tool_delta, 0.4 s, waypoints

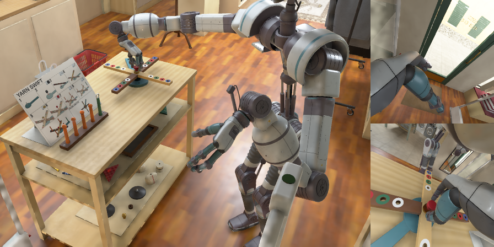R -287 1076 1980, 2 100 -4, 74 -5 -68, 25, tips 21 27 153, 22 89 155, 9 54 92. L 41 800 911, -81 57 12, 7 -10 99, 119, tips 21 14 152, 30 -130 154, 6 -130 154. Base. Camera 1182, 1 61 80, 100 -1 0

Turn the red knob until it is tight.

R501500500500503482501t499500500i500500500m500500500 L500501499500500500500t500500500i500500500m500500500 B500500500
